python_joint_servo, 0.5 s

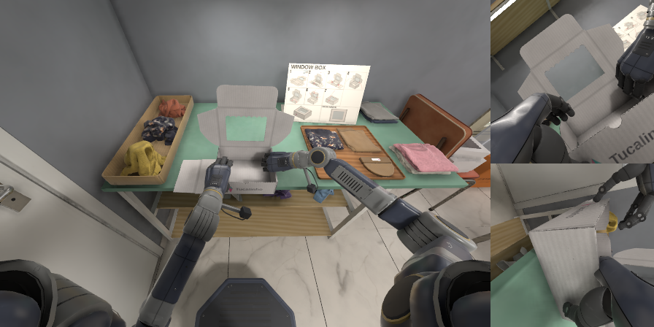R joints 50 59 -87 83 89 -44 -93, 578 -112 32, 64 10 -76, -15 99 0, 11, tips 13 36 124, 21 65 124, 4 60 126, -13 59 121, -27 63 109. L joints -20 -7 -9 120 -31 -44 29, 480 63 94, 61 -8 -79, -78 10 -61, 72, tips 15 -3 124, 21 -90 125, 4 -91 125, -13 -91 122, -28 -92 108. Torso joints 506. Base. Head 0 49. Camera 110 0 585, 66 0 -75, 0 -100 0
right.servo_j([0.871, 1.034, -1.510, 1.454, 1.549, -0.764, -1.622])
right.gripper.move(0.011)
right.move_thumb(0.013, 0.036, 0.124)
right.move_index(0.021, 0.065, 0.124)
right.move_middle(0.004, 0.060, 0.126)
right.move_ring(-0.013, 0.059, 0.121)
right.move_little(-0.027, 0.063, 0.109)
left.servo_j([-0.343, -0.114, -0.158, 2.092, -0.548, -0.761, 0.500])
left.gripper.move(0.072)
left.move_thumb(0.015, -0.003, 0.124)
left.move_index(0.021, -0.090, 0.125)
left.move_middle(0.004, -0.091, 0.125)
left.move_ring(-0.013, -0.091, 0.122)
left.move_little(-0.028, -0.092, 0.108)
torso.move(0.506)
base.move(0.000, 0.000, 0.000)
head.move(0.001, 0.849)

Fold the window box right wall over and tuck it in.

right.servo_j([0.874, 1.022, -1.513, 1.450, 1.548, -0.755, -1.644])
right.gripper.move(0.034)
right.move_thumb(0.015, 0.022, 0.124)
right.move_index(0.021, 0.072, 0.125)
right.move_middle(0.004, 0.072, 0.125)
right.move_ring(-0.013, 0.072, 0.122)
right.move_little(-0.027, 0.073, 0.110)
left.servo_j([-0.343, -0.114, -0.158, 2.090, -0.548, -0.760, 0.501])
left.gripper.move(0.071)
left.move_thumb(0.015, -0.005, 0.125)
